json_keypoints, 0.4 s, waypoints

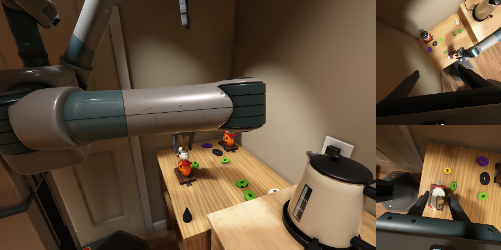R 504 15 160, 2 31 -95, 100 -7 0, 61. L 612 180 713, 6 -3 -100, -48 -88 0, 128. Base. Camera 253 -659 577, 36 85 -38, 92 -40 -3
{"right": {"points": [501.7, -22.0, 274.0, 464.0, 17.8, 159.9, 544.3, 11.8, 159.7]}, "left": {"points": [604.8, 183.9, 832.8, 576.8, 114.9, 713.1, 647.6, 244.8, 713.2]}, "base": [0.0, 0.0, 0.000]}

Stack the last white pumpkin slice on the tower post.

{"right": {"points": [529.3, -115.1, 294.9, 509.9, -64.9, 180.3, 585.5, -92.4, 183.7]}, "left": {"points": [604.7, 183.5, 833.0, 576.6, 114.5, 713.3, 647.4, 244.4, 713.3]}, "base": [-0.1, 0.0, 0.000]}
